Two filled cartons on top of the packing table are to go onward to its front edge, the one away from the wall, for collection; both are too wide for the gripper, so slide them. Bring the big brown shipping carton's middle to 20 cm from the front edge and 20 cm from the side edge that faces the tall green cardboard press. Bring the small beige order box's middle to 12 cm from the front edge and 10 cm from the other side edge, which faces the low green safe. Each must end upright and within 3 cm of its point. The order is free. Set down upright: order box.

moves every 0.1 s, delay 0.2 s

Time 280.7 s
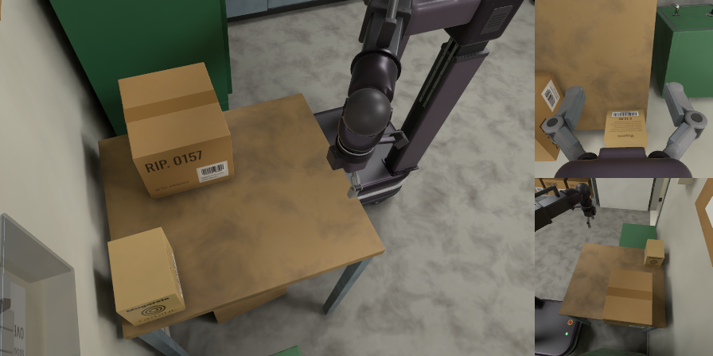C558 R542658347500600500532500405070e549609371

hold
R495500502
R487500506
R476500511
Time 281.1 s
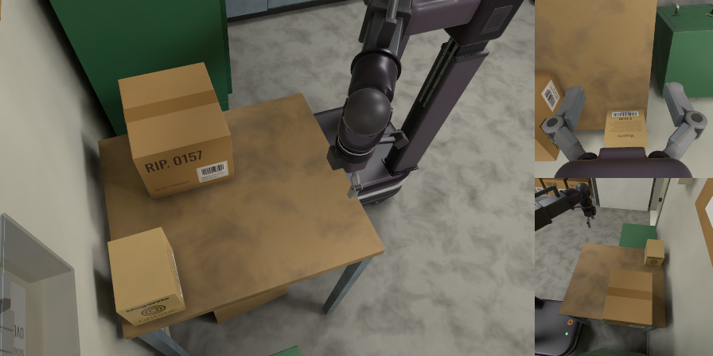C558 R542658347500600500532500405070e549609371

R465500516
R456500520
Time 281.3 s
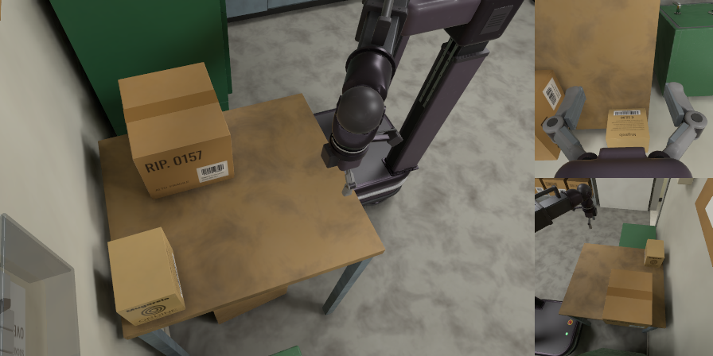C558 R538658349500600500532500405070e547609373

R452500522
R451500523
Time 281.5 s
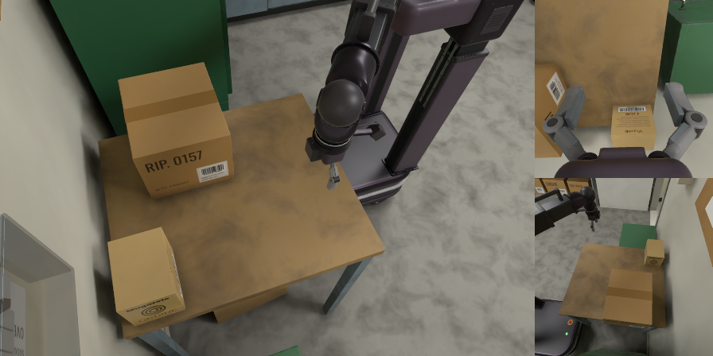C558 R530658353500600500532500405070e541609376

R450500523
R449500523
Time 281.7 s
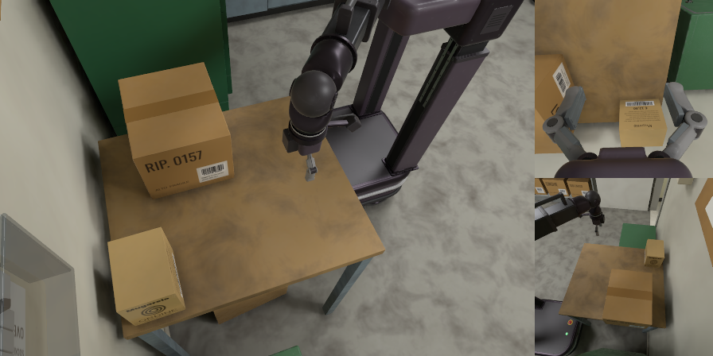C558 R519658358501600500532499405070e532609380

R449500523
R450500523
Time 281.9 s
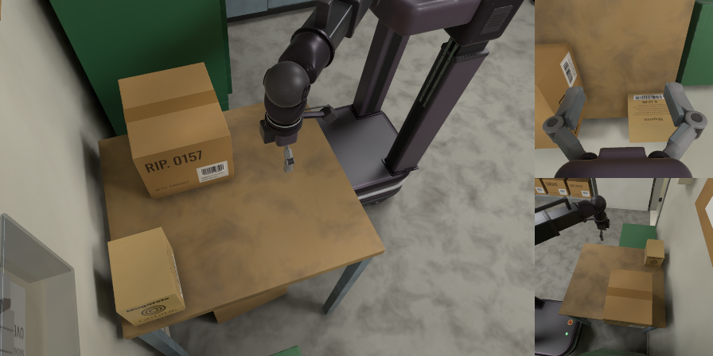C558 R511658361501600500532499405070e523609384

R450500523
R450500523
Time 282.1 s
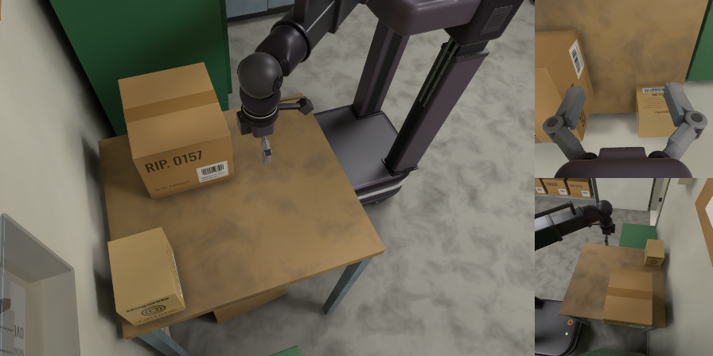C558 R498658368501600500532499405070e514609389

R450500523
R450500523
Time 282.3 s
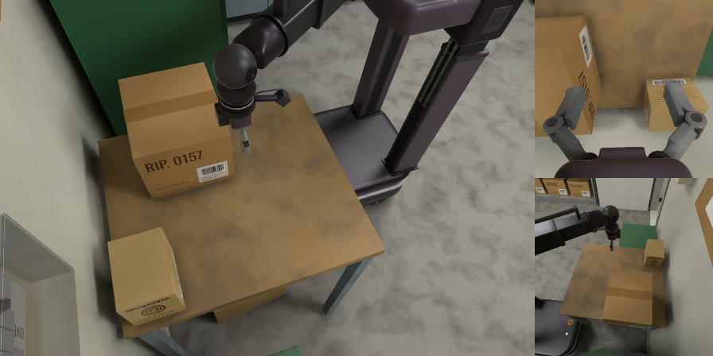C558 R487658373501600500532499405070e504609393

R450500523
R450500522
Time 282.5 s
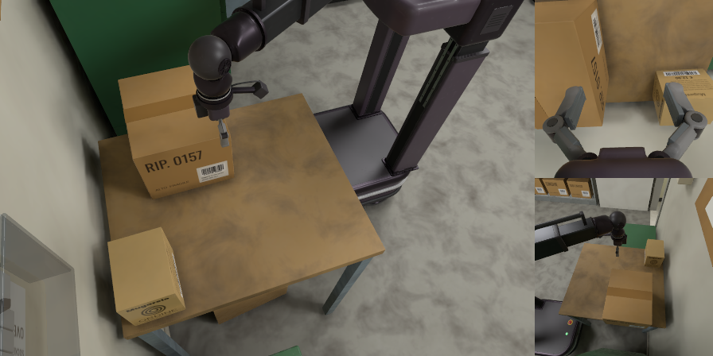C558 R476658378501600500532499405070e495609397

R451500522
R451500522
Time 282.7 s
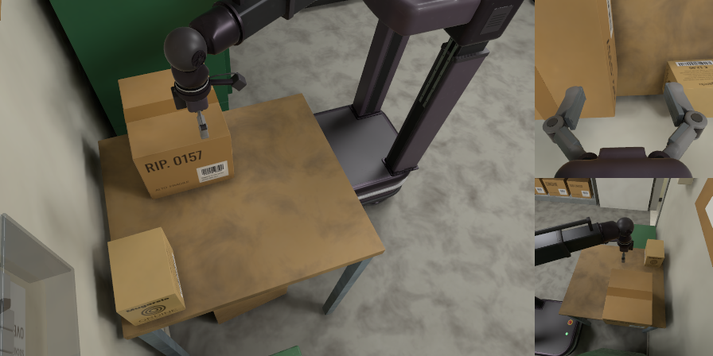C558 R468658382500600500532499405070e485609401

R451500523
R450500523
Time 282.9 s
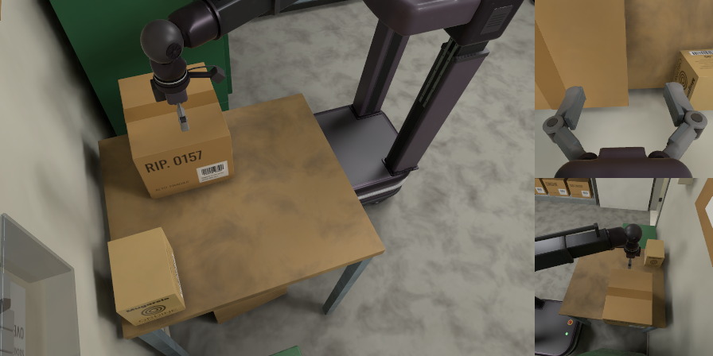C558 R455658388500600500532499405070e475609405

R450500522
R450500523
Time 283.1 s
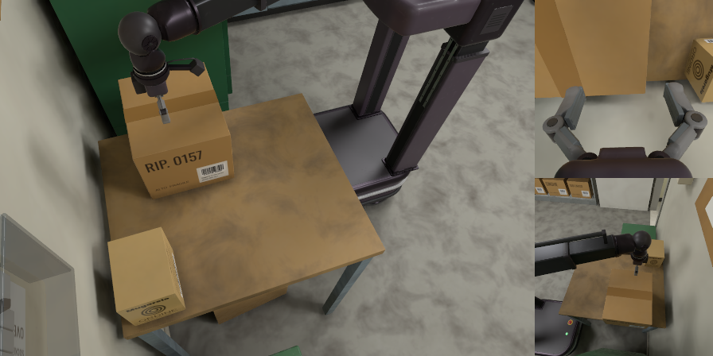C558 R444658394500600500532499405070e466609409

R450500523
R451500523
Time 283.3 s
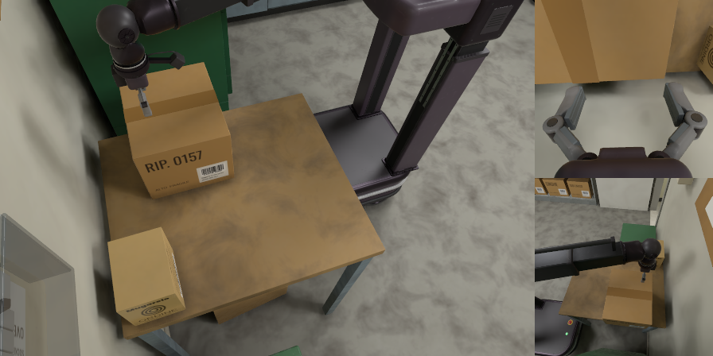C558 R433658399500600500532499405070e456609413

R450500523
R452500522
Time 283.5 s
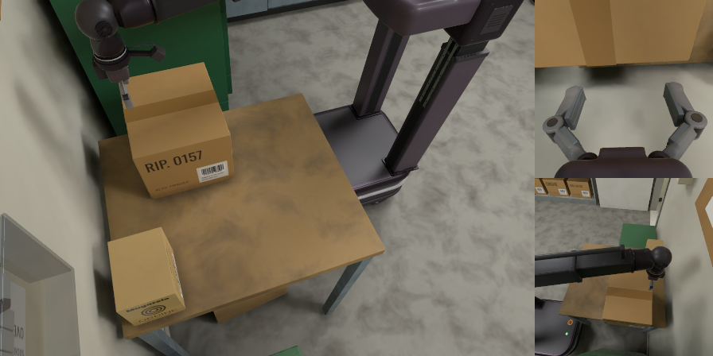C558 R422658404500600500532499405070e446609417

R455500520
R463500517
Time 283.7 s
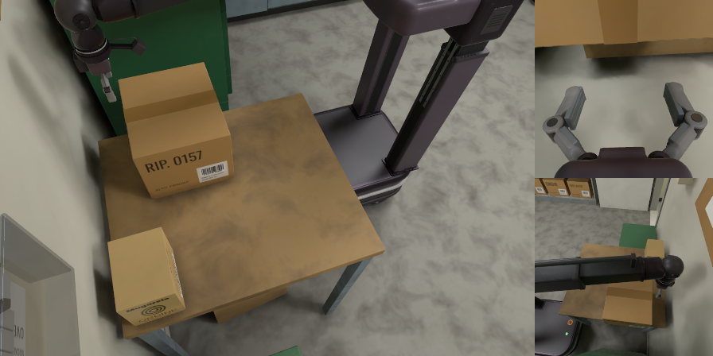C558 R414658408500600500532499405070e436609421

R473500512
R485500507
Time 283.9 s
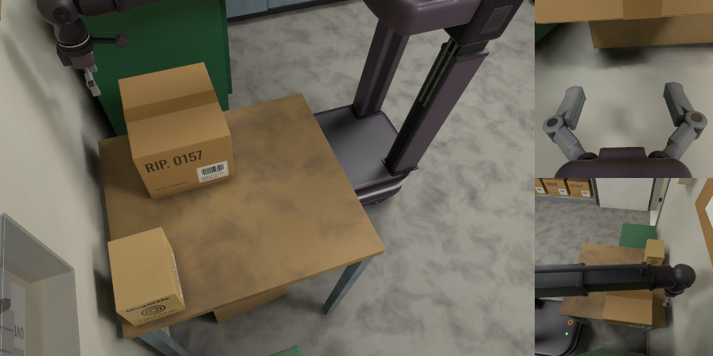C558 R402658413500600500532499405070e427609425

hold
hold
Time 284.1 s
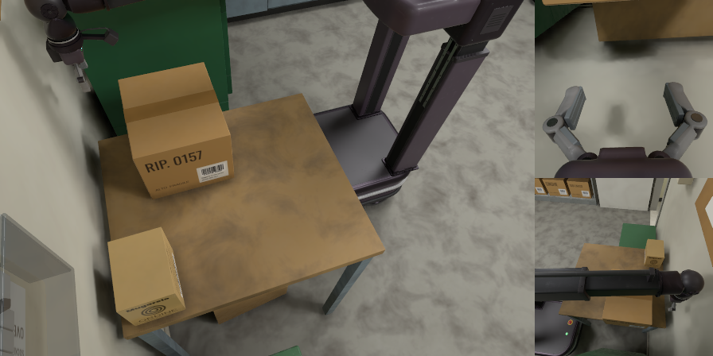C558 R397658416500600500532500405070e421609427

hold
hold
